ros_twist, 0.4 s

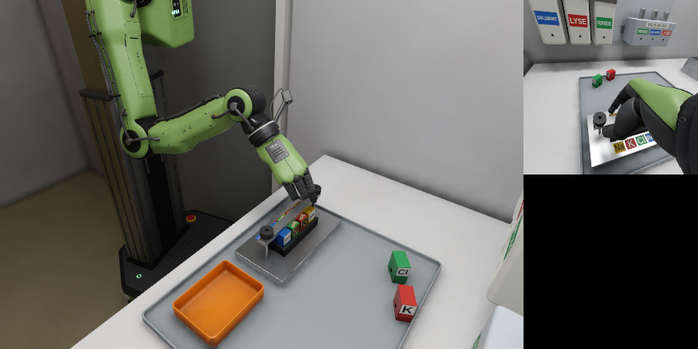R 570 -248 97, 34 30 -89, 66 -75 0, 17, tips 13 25 124, 15 69 126, 6 44 75, -10 40 66. Camera 713 -829 537, -33 76 -56, 92 39 0

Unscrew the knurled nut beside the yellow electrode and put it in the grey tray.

twist: {linear: {x: 0.023, y: 0.075, z: 0.000}, angular: {x: 0.19, y: -0.16, z: 0.03}}
gripper: {position: 0.016}
thumb: {thumb_x: 0.003, thumb_y: -0.008, thumb_z: 0.001}
index: {index_x: 0.000, index_y: 0.000, index_z: 0.000}
middle: {middle_x: 0.000, middle_y: 0.000, middle_z: 0.000}
ring: {ring_x: 0.000, ring_y: 0.000, ring_z: 0.000}
